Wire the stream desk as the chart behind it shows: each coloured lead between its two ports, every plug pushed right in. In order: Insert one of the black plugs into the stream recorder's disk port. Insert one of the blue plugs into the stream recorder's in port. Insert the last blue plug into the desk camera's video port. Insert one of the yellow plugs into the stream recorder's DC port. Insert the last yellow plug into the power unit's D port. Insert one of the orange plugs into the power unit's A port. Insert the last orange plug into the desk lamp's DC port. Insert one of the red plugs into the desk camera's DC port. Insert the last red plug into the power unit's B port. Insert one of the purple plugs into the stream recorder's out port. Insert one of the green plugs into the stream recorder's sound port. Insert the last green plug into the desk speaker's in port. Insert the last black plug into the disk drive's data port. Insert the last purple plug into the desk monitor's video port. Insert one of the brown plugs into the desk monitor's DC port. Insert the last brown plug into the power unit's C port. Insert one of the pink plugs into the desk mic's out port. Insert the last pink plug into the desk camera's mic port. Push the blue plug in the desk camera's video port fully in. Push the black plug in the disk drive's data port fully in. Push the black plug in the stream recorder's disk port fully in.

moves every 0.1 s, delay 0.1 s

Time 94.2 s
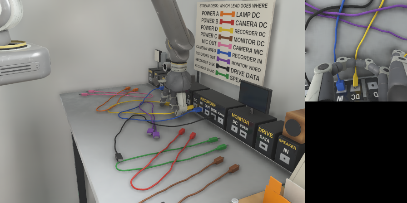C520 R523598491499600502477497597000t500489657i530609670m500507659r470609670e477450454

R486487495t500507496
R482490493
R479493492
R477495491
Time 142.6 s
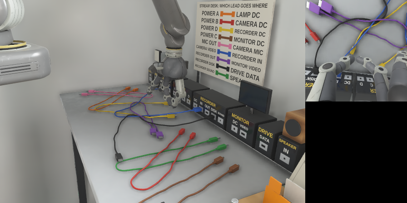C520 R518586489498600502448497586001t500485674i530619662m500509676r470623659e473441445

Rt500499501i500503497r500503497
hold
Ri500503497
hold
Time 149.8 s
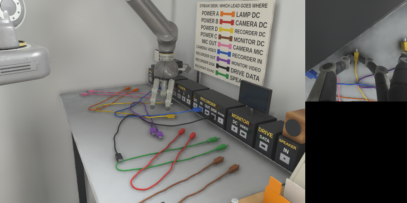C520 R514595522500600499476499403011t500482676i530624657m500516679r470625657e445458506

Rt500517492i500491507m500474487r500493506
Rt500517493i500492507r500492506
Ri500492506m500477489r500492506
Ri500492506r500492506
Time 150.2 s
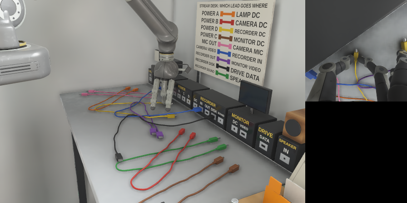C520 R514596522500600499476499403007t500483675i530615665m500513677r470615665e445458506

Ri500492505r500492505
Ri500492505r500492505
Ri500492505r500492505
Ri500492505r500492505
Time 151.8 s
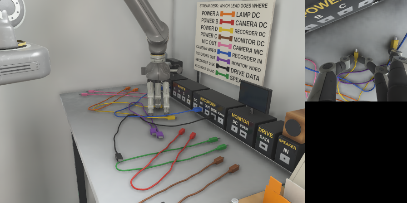C520 R505595510500600498503498400007t500483675i530600675m500513677r470598676e445448499

R500503499t500506497i500504497m500490495r500513492
Rt500497500i500514491m500503499r500519488
Rt500494501i500520486m500508501r500519488
Rt500493501i500521484m500508501r500515489
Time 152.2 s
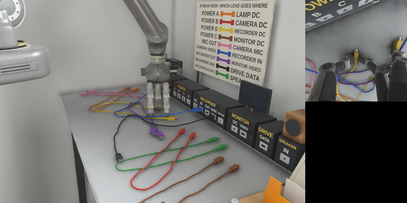C520 R505596509501600498503498400012t500482675i530612667m500517677r470614665e445448499

Rt500493501i500513490m500507501r500510492
Rt500493501i500508493m500502500
Rt500494502i500505496
R500499500i500503497
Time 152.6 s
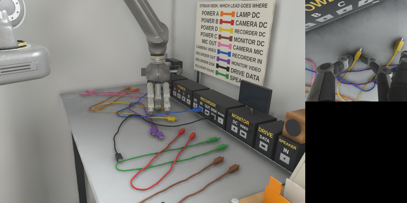C520 R505596509501600499504499400022t500477675i530626656m500522678r470624658e446448499

R500496500m500499500
R499489500
R497478500t500501499i500503497
R495474500t500503499i500504496
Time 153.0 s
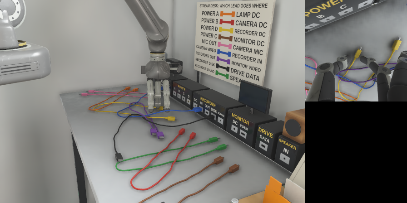C520 R504590510501600499503499400024t500474677i530624658m500521678r470624657e443444498

R495479500i500505495
R497487499
R498495500i500502498
Ri500500499
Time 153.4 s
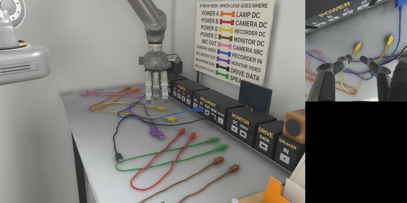C520 R503584509501600499503499400022t500476676i530626656m500521678r470624657e439440496

hold
R501500500i500501499
Ri500504496
hold
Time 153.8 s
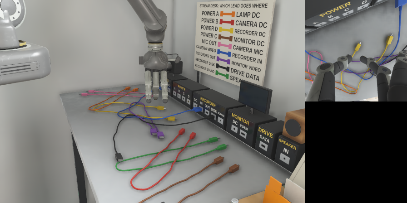C520 R503584510501600499503498400022t500476676i530622659m500521678r470624657e439440496

Ri500504497
hold
Ri500502498
hold
hold
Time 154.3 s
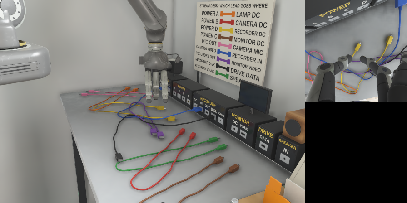C520 R503584509501600499503498400022t500476676i530625656m500521678r470624657e439440496

R500500498500493500500
R500499496500485500500
R500499493500474500500
R499500490500465500500
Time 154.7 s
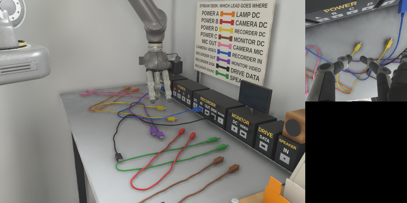C520 R503584508501600499520498402022t500476676i530625656m500521678r470624657e440439495

R499499490500462500500
R499499490500461500500
R500499490500461501500
R500499489500461501500
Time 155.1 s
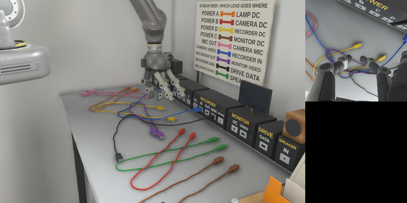C520 R502583503502600499577498436022t500476676i530625657m500521678r470624657e447434484

R500500489500461500500
R500499489500461500500
R501499489500461500500
R501499489500461500500
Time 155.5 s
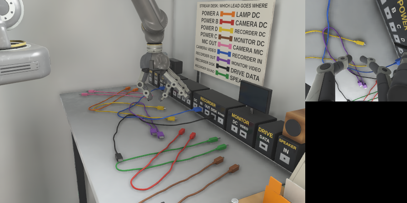C520 R503583499502600500599498486022t500476676i530625657m500521678r470624657e450432477

R502499489500461500500
R502499488500461501500
R503500488500461501500
R505500488500461500500
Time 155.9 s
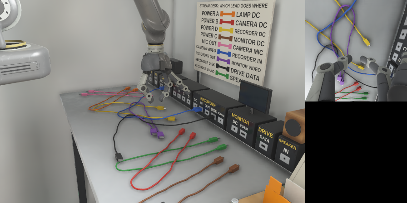C520 R503583494501600501589498546022t500476676i530625657m500521678r470624657e455431468

R506499488500461500500
R507499488500461500500
R511499487500461500500
R515499486500461500500
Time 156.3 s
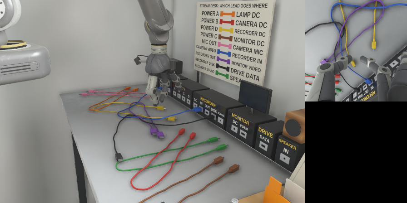C520 R506583489501600502545498589022t500476676i530625657m500521678r470624657e460431458

R520499484500462500500
R524500484500464500500
R519503488500473500500
R512505493500484500500
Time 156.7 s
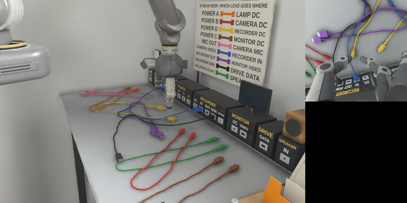C520 R516582482500600502490498599022t500476676i530625657m500521678r470624657e467434446

R505504497500493500500
R501501499500498500500
R500500500
hold
hold
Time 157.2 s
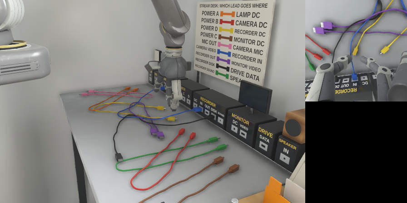C520 R518584481499600502479498598022t500476676i530625657m500521678r470624657e469437443

hold
R499500500
hold
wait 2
R495502500500502500500t500502500m500498500
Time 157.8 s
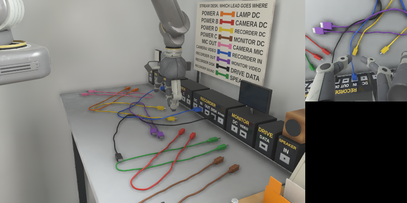C520 R517584481499600502479498598022t500476676i530625657m500521678r470624657e469436443

R489505501500505500500t500506498i500495504m500491497r500497503
R486507502500506499500t500505500i500499500m500495500r500501499
R486507502500507499500t500505500
R490509501i500503498m500499502
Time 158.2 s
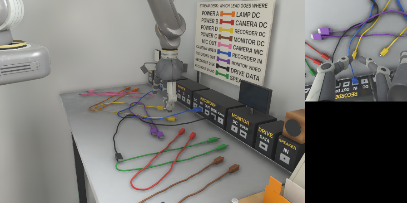C520 R513586481500600502486498599012t500480675i530622659m500515676r470623658e468436445

R496511501t500504501m500497501
R499511500t500505498i500499502m500492497r500501499
R500509500t500501500i500499501m500499500r500503497
R500507500500501500500t500499500m500502500
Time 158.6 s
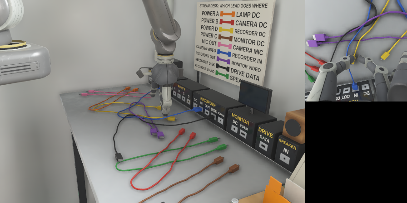C520 R511590482500600502489498599006t500484676i530625657m500513678r470622659e469437448

R500506500
R500506500500500500500
R500506500
R500507500
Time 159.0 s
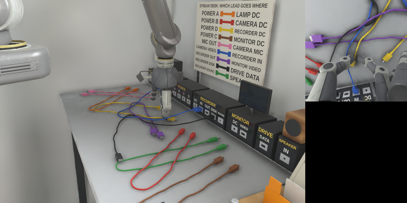C520 R511593481500600502490498599008t500484676i530624657m500515678r470622659e471440449

R500508499t500495500m500504500
R503505497t500493500m500506500
R506503496t500491501m500505500
R508503497t500490501m500504500
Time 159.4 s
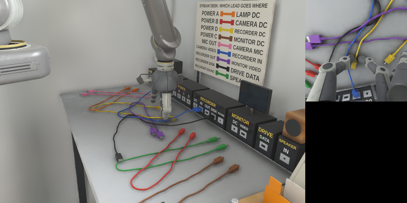C520 R511596481500600502490498599011t500483674i530624657m500517678r470622659e472441449

R509503498t500491502
R507503499t500492502
R506502500t500494502r500502498
Rt500502500i500499501m500493498r500501499
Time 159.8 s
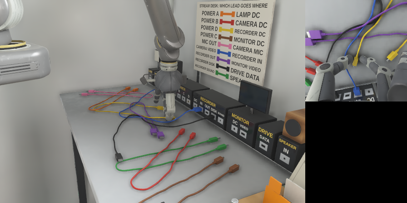C520 R514596481500600501490499600020t500477675i530624657m500521678r470622659e473443448

R502503499t500508498i500495504m500486495r500497502
Rt500509498i500492507m500485495r500494505
Rt500513496i500492506m500483493r500493506
Rt500514495i500492506m500481492r500494504
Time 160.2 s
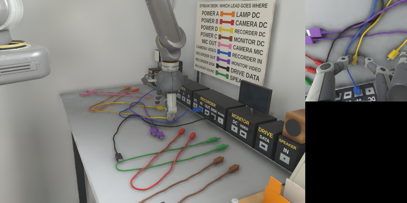C520 R515596480500600501490499600009t500480674i530619662m500513675r470615665e474443448

Ri500492506r500495503
Ri500492505r500496503
Rt500514495i500492505r500493504
Ri500492505r500493504
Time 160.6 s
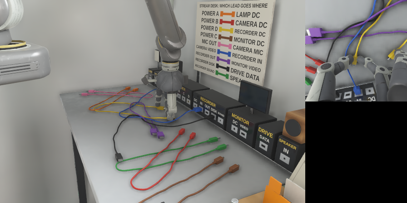C520 R515596480500600501490499600008t500481674i530611668m500512675r470610669e474443448

Ri500492505r500497502
Ri500492505m500481491r500496502
hold
Rr500497501
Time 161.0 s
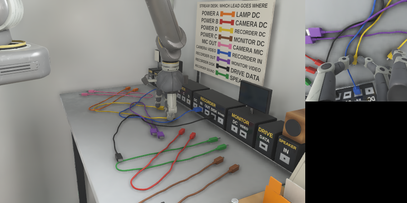C520 R515596480500600502490498599007t500481674i530607670m500512675r470605672e474443447

Rr500497501
Rr500496502
hold
Rr500495502
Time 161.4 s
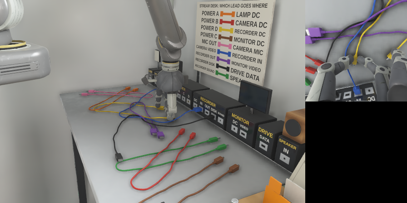C520 R515596480500600503490497599007t500481674i530606671m500512675r470598675e474443447

hold
hold
R500501500
R500498500
R500493500
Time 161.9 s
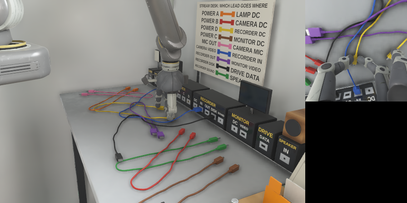C520 R515595480500600503490497599007t500482674i530604672m500512675r470595676e474443447

R500488500
R500483501
R502479502499497500500
R511479508499488500500t500514495i500498501m500480491
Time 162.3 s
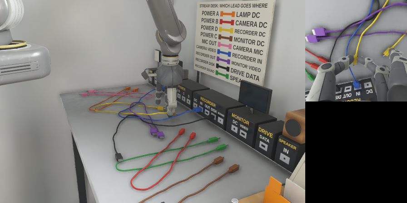C520 R516588481500600502488498599007t500482674i530601674m500512675r470595676e470438446

R520484516499479499500
R526493520499475499500
R527502521499475499500
R523509516500484499500
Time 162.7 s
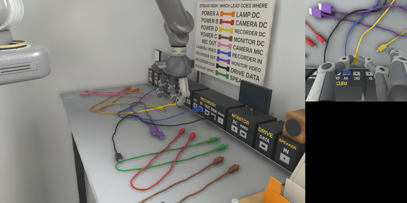C520 R525584488501600501458500591007t500482674i530599675m500513676r470595676e472440446

R517512510500493499500
R511509505
R506505502
R503502501
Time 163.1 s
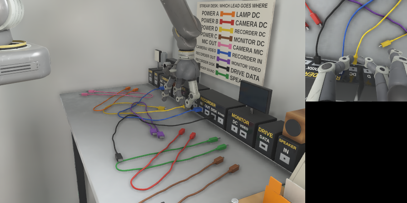C520 R532589492501600500448501586007t500482674i530599675m500513676r470595676e477448448

hold
hold
hold
R501501500502501498500
R503501501503501496500
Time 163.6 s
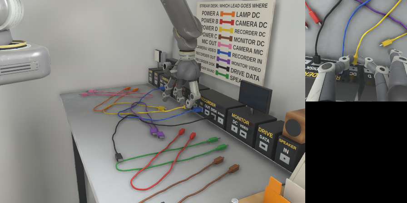C520 R532589492502600501449500586007t500482674i530599675m500513676r470595676e477448448

R504501501503501495500
R505501502503501495500
R505501503502500497500
R505500503
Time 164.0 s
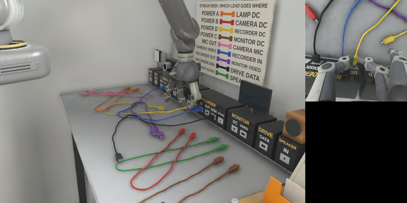C520 R534589493509599505450500587007t500482674i530599675m500513676r470595676e477447448

R504500502
R503500501
R503500501
hold
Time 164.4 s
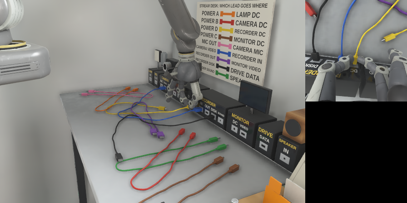C520 R535589493509599505450500587007t500482674i530599675m500513676r470595676e477448448

hold
R503500501t500516493i500499500m500476488
R505500502501499499500t500517493m500474487
R506500502501498499500t500518492i500499500m500473486
R507499502500498500500i500497501
R508499503500498500500
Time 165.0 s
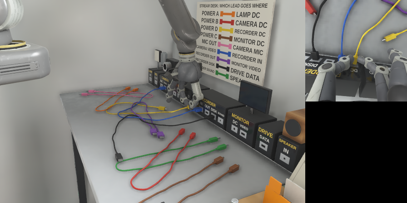C520 R536589494509599506448500585007t500482674i530598675m500513676r470595676e478448447

R509500504i500497501m500472486
R509500504501498499500
R509500504
hold
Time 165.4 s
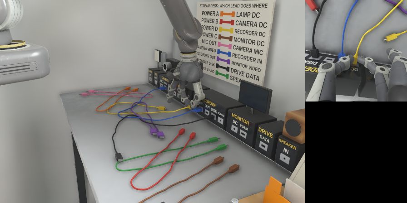C520 R537589494509599506444500583007t500483674i530595676m500513676r470595676e478449446

hold
R503500502
R500500501t500514494m500479490
R500500501500501500500t500505498m500492497
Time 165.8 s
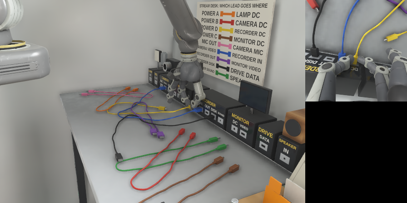C520 R537589494509599507444500583007t500483674i530594676m500513676r470595676e478449446

R500499501t500499500m500501500
R499498500
R497495499
R492489496
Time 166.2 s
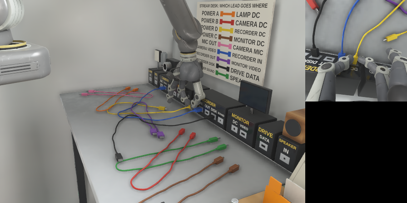C520 R536589494509599506444500583011t500481675i530594676m500515676r470594676e477448446

R485485494500501500500
R475486497500507501500i500510495m500502500r500510495
R468489504499514503500t500497501i500519489m500505501r500519489
R465494516499524504500i500520489m500506502r500520488
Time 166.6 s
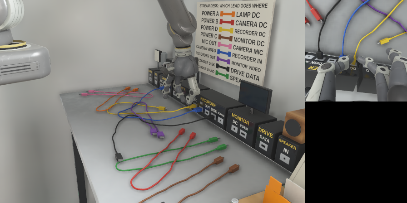C520 R528583492509599506451499587011t500481674i530599674m500515676r470599674e471439447

R465498527499533505500t500496501i500519487r500519487
R466500531499535506500i500512491m500503501r500514490
R468501529500534506500i500509493r500508494
R477504520500525504500r500505496
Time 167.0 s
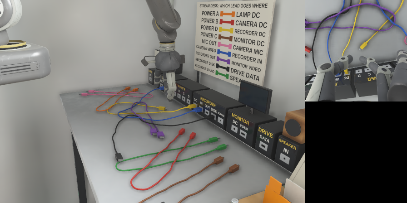C520 R512582504503600502499498600019t500478675i530620661m500520678r470621660e464436461

R488506511500513503500i500503497
R495505504501505502500
hold
R500500500500500500500i500501499
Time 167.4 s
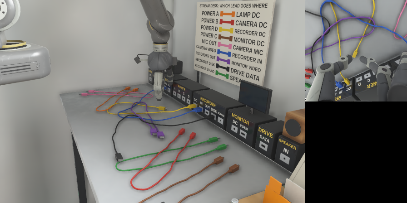C520 R507584508500600502518498598020t500477675i530624658m500521678r470624658e464437464

hold
hold
R500505500500498500500
R501511500500497500500
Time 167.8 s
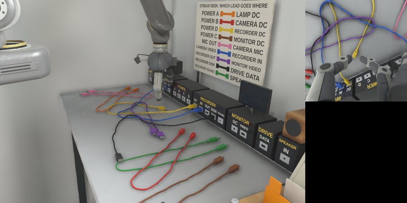C520 R507584508500600502518498598020t500477675i530625657m500521678r470624657e464437464

R502517500500497500500
R502520500500497500500
R501519500500497500500
R501515500
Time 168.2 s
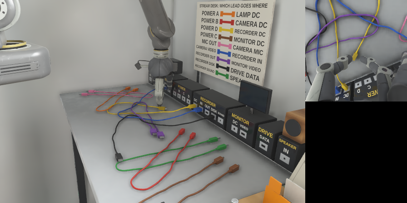C520 R508591508500600502513498599020t500477675i530625657m500521678r470624657e467442466

R500511500
R499507499
hold
R500503500t500499501
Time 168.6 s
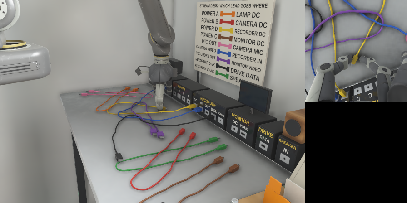C520 R508596508500600502512498599019t500478675i530625657m500521678r470624657e469445467

Rt500503501m500496500
hold
Rm500496500
Rt500504500m500496500
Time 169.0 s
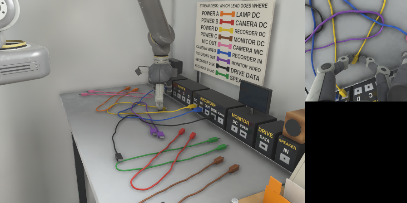C520 R508596508500600501512499599015t500479676i530625657m500517678r470624657e469445468

Rt500504500m500495500
Rt500505500m500500501
Rt500505498i500498502m500492497r500498501
Rt500511496i500495505m500482492r500493506
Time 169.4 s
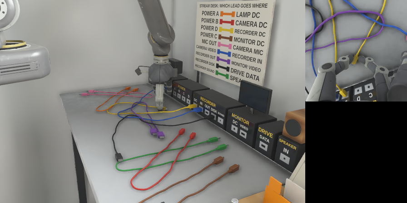C520 R508595508500600501512499599013t500480676i530625657m500516679r470624657e469445468

Rt500516493i500493506m500474487r500493506
Ri500492506m500477488r500492506
Rt500516494i500492506m500477489r500492506
Ri500492506r500492506
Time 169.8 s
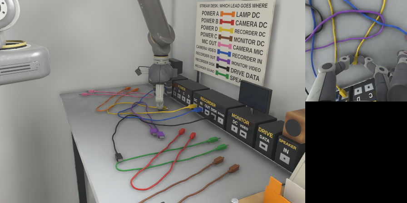C520 R508596508500600501512499599007t500482675i530617664m500513677r470616664e469445468

Ri500492505r500492505
Ri500492505r500492505
Ri500492505r500492505
Ri500492505r500492505
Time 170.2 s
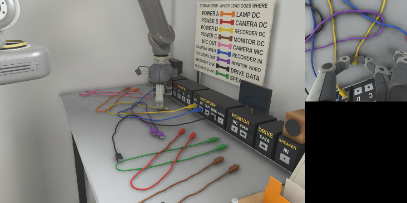C520 R508596508500600501512499599007t500482675i530607670m500513677r470605671e469445468

Ri500492505r500492504
Ri500493504r500495502
hold
Rr500496501
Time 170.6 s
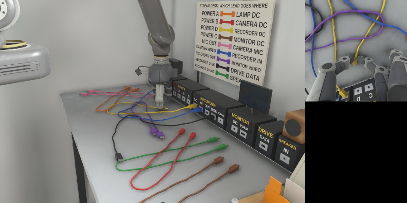C520 R508596508500600501512499599007t500482675i530598675m500513677r470597675e469445468

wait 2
R500501501
R500499501
R500495500
R499489499
